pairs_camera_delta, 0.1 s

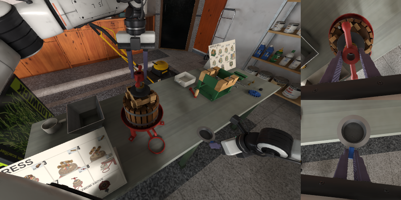R 309 217 540, -10 40 91, 97 -18 18, 13. L -50 -110 493, 0 72 70, 100 0 0, 44. Base. Head 15 44. Camera 636, 0 -72 -70

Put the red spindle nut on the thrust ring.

R: position x=+0 y=+0 z=+0 rotation rx=+0.1 ry=+0.0 rz=+0.0 grip=-12 | L: position x=+0 y=+5 z=+3 grip=-10 | base forward=+0 left=+0 turn_left=+0.0
